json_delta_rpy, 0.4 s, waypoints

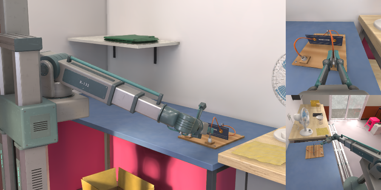R 582 -440 75, 89 28 -36, 30 -95 0, 3. Base. Camera -646 -1676 622, 56 80 -22, 82 -57 0

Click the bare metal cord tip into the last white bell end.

{"arm": {"position": {"x": 0.0, "y": 0.0, "z": -5.0}, "grip": 0.32}, "base": {"forward": 0.1, "left": -0.1, "turn_left": 0.0}}
